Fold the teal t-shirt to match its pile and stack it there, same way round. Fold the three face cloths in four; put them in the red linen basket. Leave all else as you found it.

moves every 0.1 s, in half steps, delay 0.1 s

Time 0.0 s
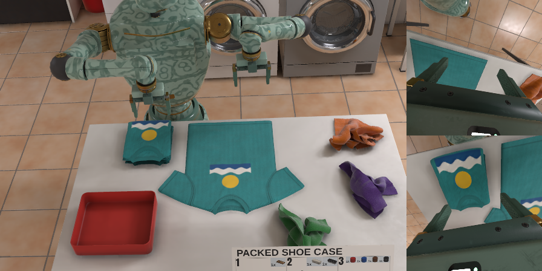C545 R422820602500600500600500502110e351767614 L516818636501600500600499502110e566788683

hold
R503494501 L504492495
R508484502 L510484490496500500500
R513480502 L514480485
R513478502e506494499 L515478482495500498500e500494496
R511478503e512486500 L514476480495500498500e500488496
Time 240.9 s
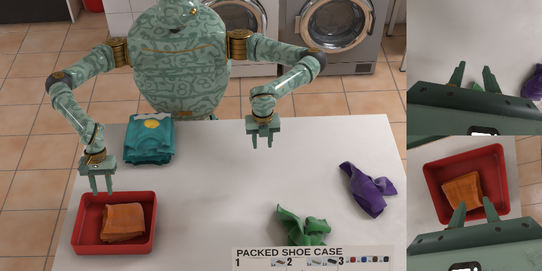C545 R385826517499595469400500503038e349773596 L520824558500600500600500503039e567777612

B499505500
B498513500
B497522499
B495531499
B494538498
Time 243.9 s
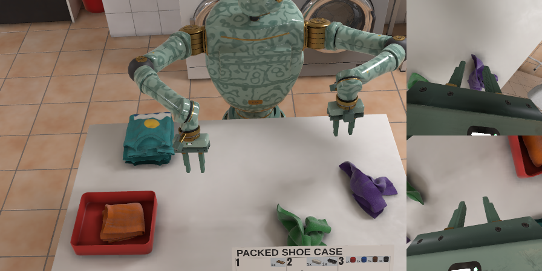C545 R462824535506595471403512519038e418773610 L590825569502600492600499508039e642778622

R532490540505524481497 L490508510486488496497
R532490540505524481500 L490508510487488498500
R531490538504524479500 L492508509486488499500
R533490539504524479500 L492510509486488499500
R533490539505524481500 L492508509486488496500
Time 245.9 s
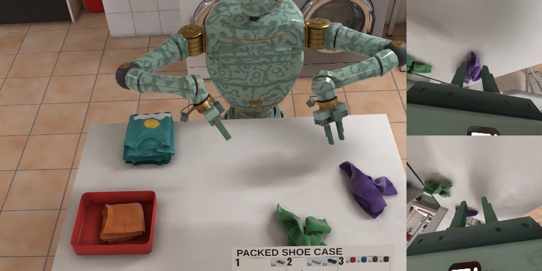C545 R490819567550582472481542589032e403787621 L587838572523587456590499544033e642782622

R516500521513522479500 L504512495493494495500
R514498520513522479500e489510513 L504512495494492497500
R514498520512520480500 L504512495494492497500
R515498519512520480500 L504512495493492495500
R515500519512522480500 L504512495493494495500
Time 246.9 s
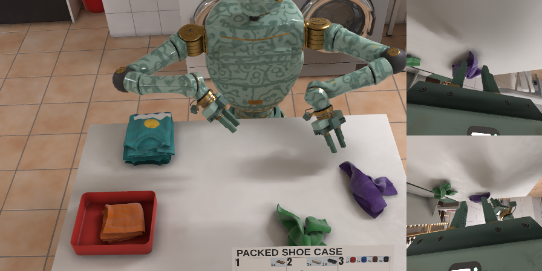C545 R498819577566566465532518593032e398796627 L589845568536578449583499556033e638786617

R516500521512520481497e506558503 L505512497494492497500
R515498519511518482497e528616500 L504510495494492497500
R511500515510520481497e547640506 L504510495494494497500
R504500507508516486500e537596509 L502506499496496498500
Re518538504
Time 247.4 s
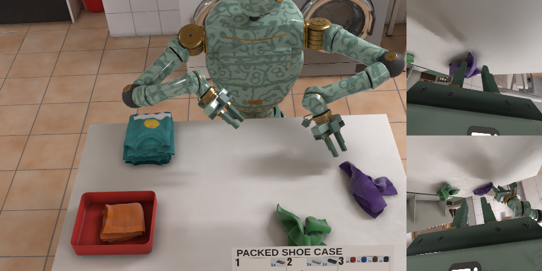C545 R502818582570558458550501586029e403817629 L591848567541574447579500561033e635787614

hold
R501500502
hold
hold
L506510494
L511520487
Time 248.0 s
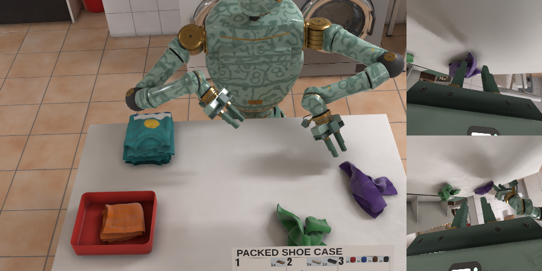C545 R502818582570558458552500586029e405822629 L591848567542573446579500561033e635787614

L513524483
L512522484
L511520487
L510520490
L508520491
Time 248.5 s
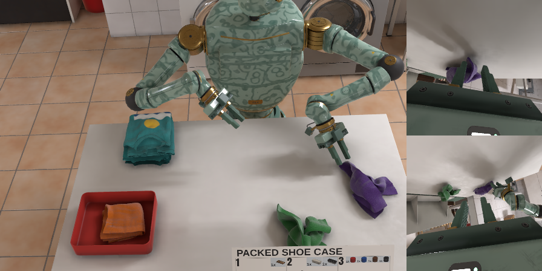C545 R502818582570558458552500586029e405822629 L594855563542573447579500562033e636791615

L507518492
L504510495
L502502499
hold
L500498500500500500494
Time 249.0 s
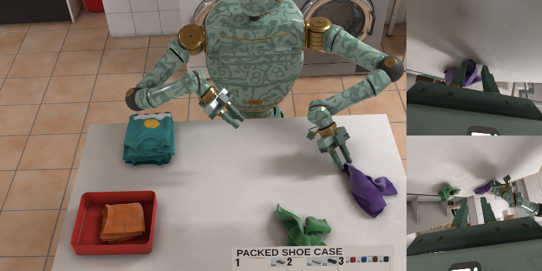C545 R502818582570558458552500586029e405822629 L595858561542573447579500561033e636794615

hold
L498500501
hold
hold
L500498500500500500494
hold
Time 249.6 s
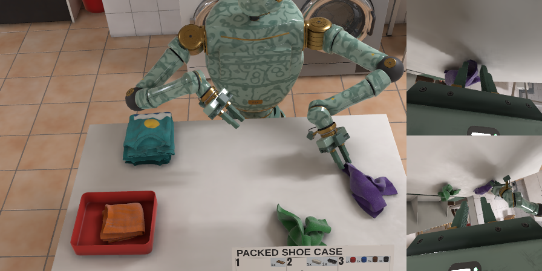C545 R502818582570558458552500586029e405822629 L595858561542573447579500562027e636794615

L497498499
hold
hold
L500500500500500500492
hold
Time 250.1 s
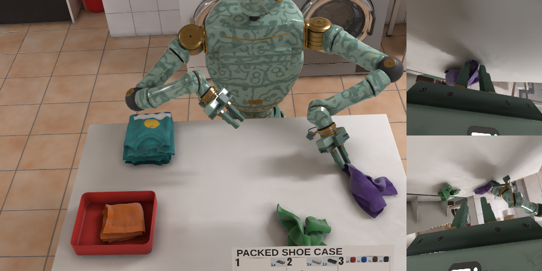C545 R502818582570558458552500586029e405822629 L595858561542573447579500562021e635794615

L498500501500500500503
L498500501500500500497
hold
L500500500500500500497
hold
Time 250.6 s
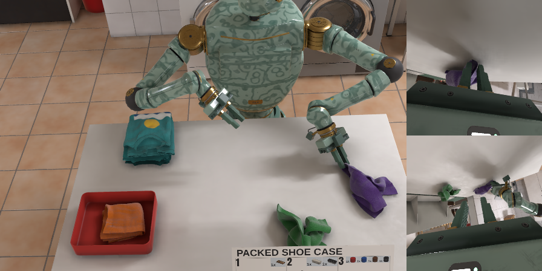C545 R502818582570558458552500586029e405822629 L595858561542573447579500561012e635794614

L500498500500500500496
L500498500
L497500499498500501503
L497500499498500501495
L500498500500500500500
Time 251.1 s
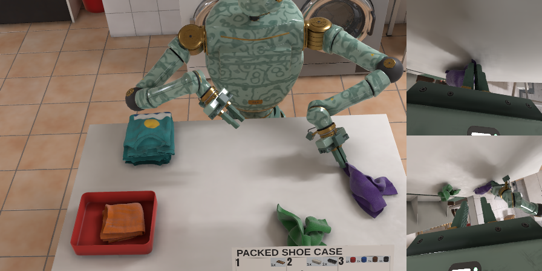C545 R502818582570558458552500586029e405822629 L594858560542573446579500561006e635794614

L500498500
hold
hold
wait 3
L499476498507508505500
L500450496515516510500
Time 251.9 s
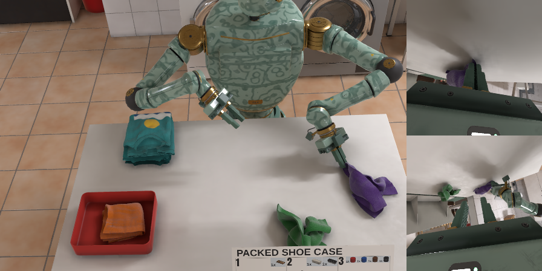C545 R502818582570558458552500586029e405822629 L594858560542573446579500561003e635794614

L500440496516518512500
L500442496516520512500
L497448495517524506500
L496452493515528503500
L496454493514530501500
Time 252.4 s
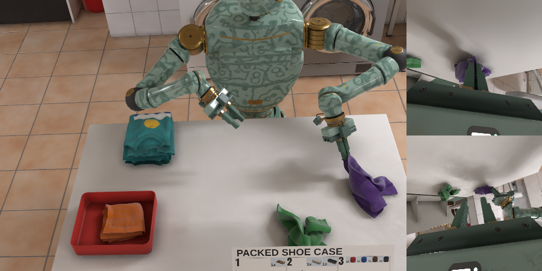C545 R502818582570558458552500586029e405822629 L594844559526584452589499546003e641787621

L496454493514530501500
L496454493516530500500
L496454493516530500500
L497454495516530500500
L499454494514530501500e495474498
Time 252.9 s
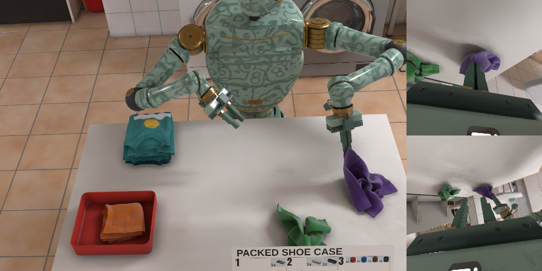C545 R502818582570558458552500586029e405822629 L593832557513591460598495519003e643782623

L497454495514530501500e494476497
L497454495516530500500
L497454495516530500500
L495452496514530501500
L489452497506532499500
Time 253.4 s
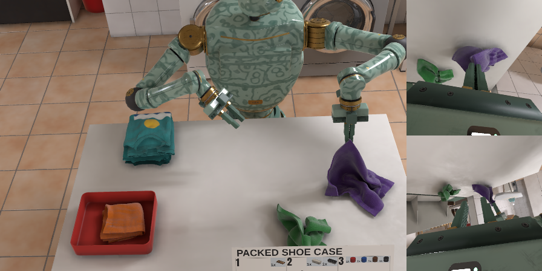C545 R502818582570558458552500586029e405822629 L592819555502596472599495490003e641776622

L483452498497532499500
L479450500493532499500
L478450501493532499500
L476450502493532499500
L478450501493532499500
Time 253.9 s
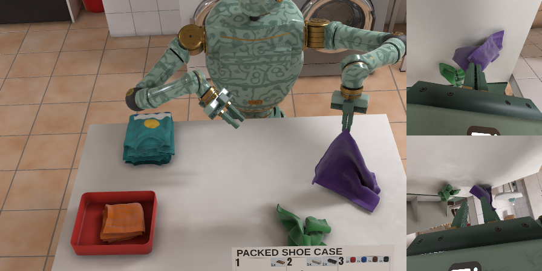C545 R502818582570558458552500586029e405822629 L588806554494596472592494461003e638772620

L478450501495532498500
L477448499493532499500
L477450499493534499500
L478450501493534499500
L478450501493532499500
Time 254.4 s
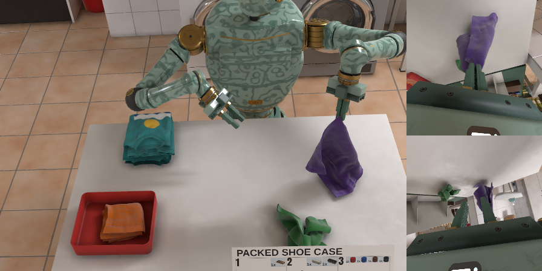C545 R502818582570558458552500586029e405822629 L581792554486594470575490435003e636768619

L476450502493530499500
L473448506490530499500
L471446510486528499500
L469448511481526499500
L466448510481524499500
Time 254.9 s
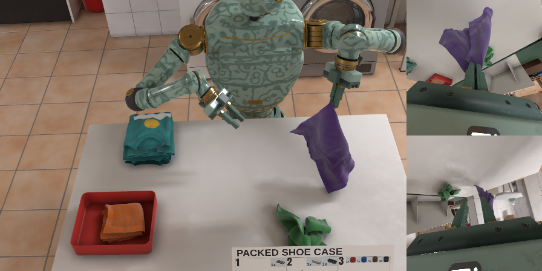C545 R502818582570558458552500586029e405822629 L574778555478592467554483417003e632764617

L466446510484524500500
L469446511484526500500
L469448511481526499500
L469446511482526501500
L466446510484526500500
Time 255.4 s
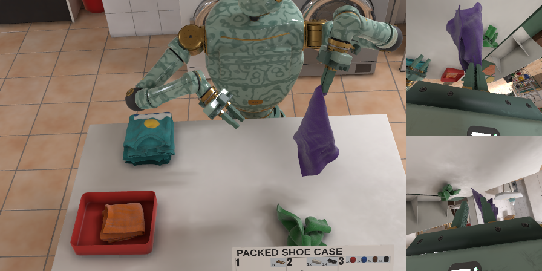C545 R502818582570558458552500586029e405822629 L566764558469585458533468411003e628761616

L469450511484524500500
L482468508488514500500
hold
hold
hold
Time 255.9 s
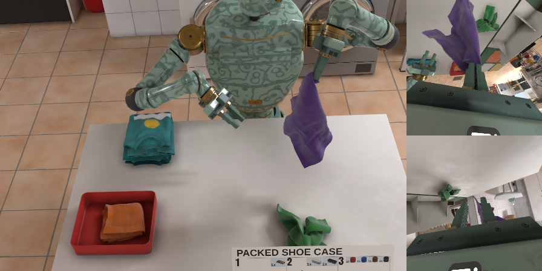C545 R502818582570558458552500586029e405822629 L560754560462581455519459411003e625758614

hold
hold
hold
hold
hold
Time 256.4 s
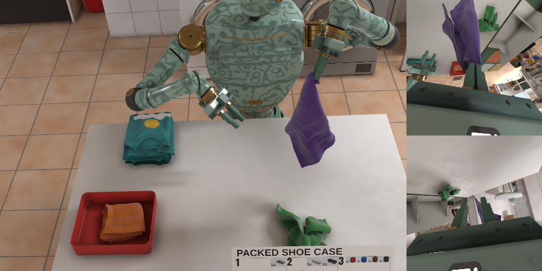C545 R502818582570558458552500586029e405822629 L560754560462581455519459411003e625758614

hold
hold
hold
hold
hold
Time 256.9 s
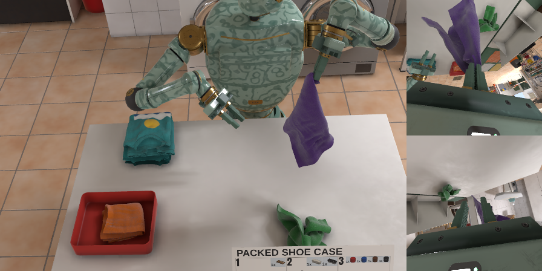C545 R502818582570558458552500586029e405822629 L560754560462581455519459411003e625758614

hold
hold
hold
hold
hold
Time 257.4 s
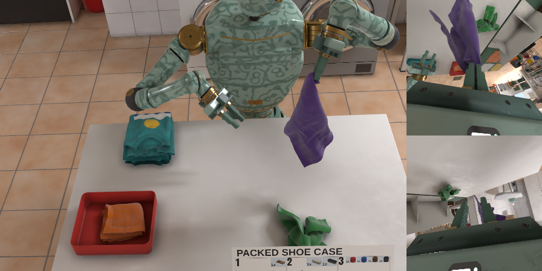C545 R502818582570558458552500586029e405822629 L560754560462581455519459411003e625758614

hold
hold
hold
hold
hold
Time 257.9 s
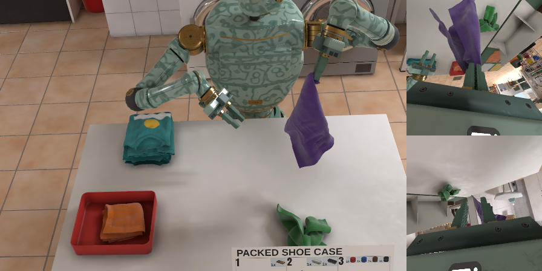C545 R502818582570558458552500586029e405822629 L560754560462581455519459411003e625758614

hold
hold
hold
hold
hold
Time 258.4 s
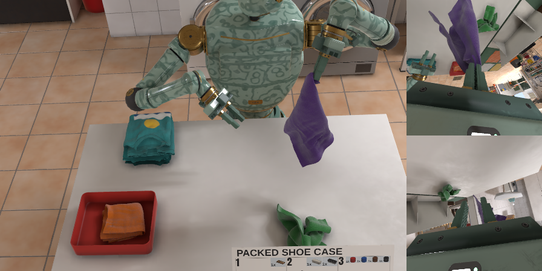C545 R502818582570558458552500586029e405822629 L560754560462581455519459411003e625758614

hold
hold
hold
hold
hold
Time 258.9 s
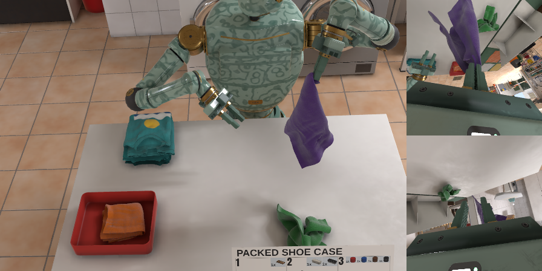C545 R502818582570558458552500586029e405822629 L560754560462581455519459411003e625758614

hold
hold
hold
hold
hold
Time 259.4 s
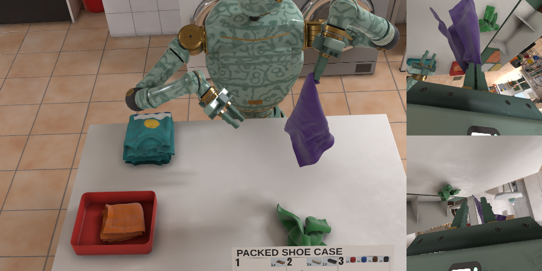C545 R502818582570558458552500586029e405822629 L560754560462581455519459411003e625758614

hold
hold
hold
hold
hold
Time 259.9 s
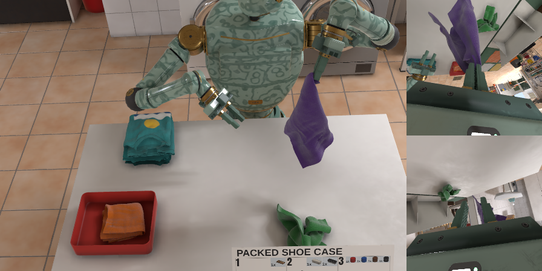C545 R502818582570558458552500586029e405822629 L560754560462581455519459411003e625758614

hold
hold
hold
hold
hold
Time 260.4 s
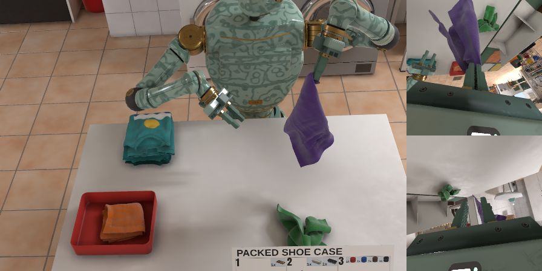C545 R502818582570558458552500586029e405822629 L560754560462581455519459411003e625758614

hold
hold
hold
hold
R510490497499498498500e515508489 L500498500500490500500
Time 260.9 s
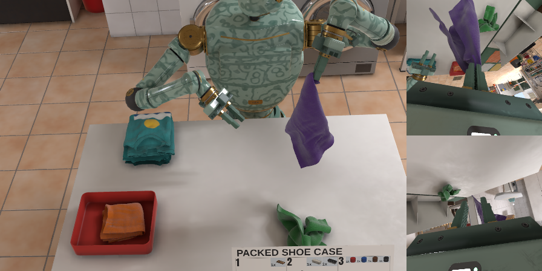C545 R502818582570558458552500586029e405822629 L560754560462581455519459411003e625758614

R518480492498496497500e528514480 L499498498500478500500
R521476488498496497500e529508474 L497500499499472498500
R519476489499496498500 L498500501499472498500
R520476491499494498500 L501498502500472500500
R522476490498494497500 L500498500498470501500
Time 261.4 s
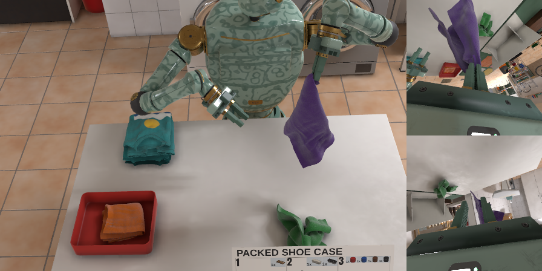C545 R506814579572556460549500587029e411823624 L559755559472581449535459416003e624755616

R522476490498496497500 L500498500498470501500
R520476491498496497500 L500498500500472500500
R520478491498494497500 L501498502500472500500
R522478490498494497503 L501500502500472500500
R522476490498496497500 L501500502500472500500
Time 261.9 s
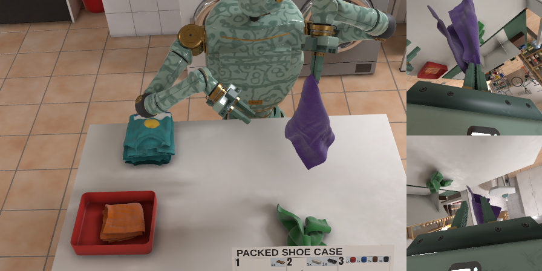C545 R512808576576553463544500590029e416822618 L559754559486581442557459429003e621749618

R522476490498496497500 L501498502500472500500
R520476491499494498500 L499498503500470500500
R519476489499494498500 L499498503500470500500
R520476491498496497500 L499498503500472500500
R522476490498496497500 L501498502500472500500
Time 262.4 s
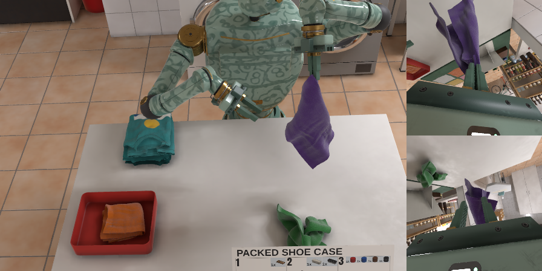C545 R518802573579551466540500592032e422819612 L559754559502581441574459447003e616742620

R522476490498496497500 L501498502500472500500
R520476491498496497500 L500500504500472500500
R520478491498494497500 L500500504500472500500
R519478489498494497500 L500498504500474500500
R513486495 L499498503500484500500
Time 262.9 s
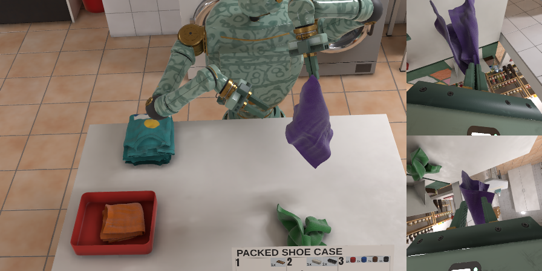C545 R524796570582548469535500594032e428816608 L560755559518581444585459468003e609735622

hold
hold
R498498501
hold
hold
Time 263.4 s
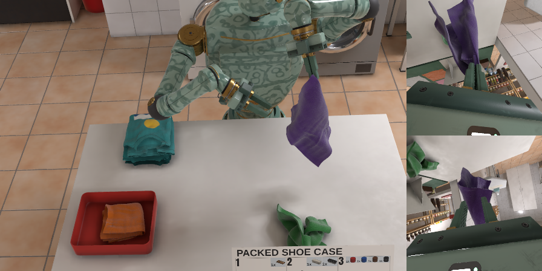C545 R525794569583547470534500594032e429815607 L559754560522581445587459474003e607734623

hold
hold
L501498502500498500500
hold
hold
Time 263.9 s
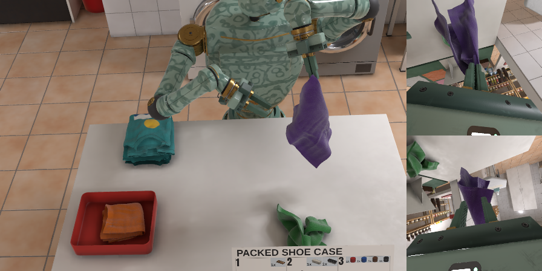C545 R525794569583547470534500594032e429815607 L560754560522581446588459474003e607733623

hold
hold
hold
hold
hold
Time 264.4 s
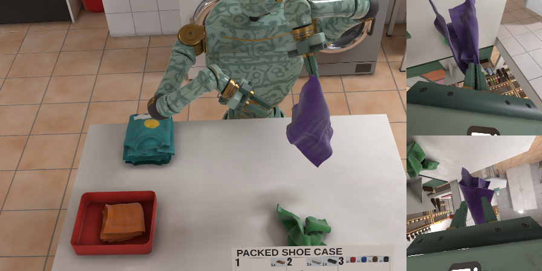C545 R525794569583547470534500594032e429815607 L560754560522581446588459474003e607733623

hold
hold
hold
hold
hold
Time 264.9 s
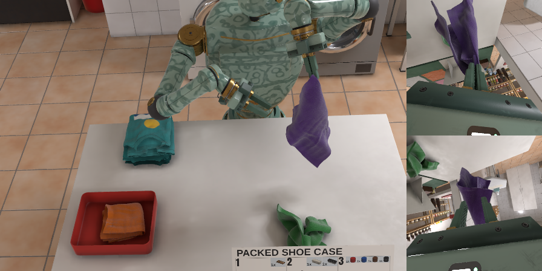C545 R525794569583547470534500594032e429815607 L560754560522581446587459474003e607733623

hold
hold
hold
hold
hold
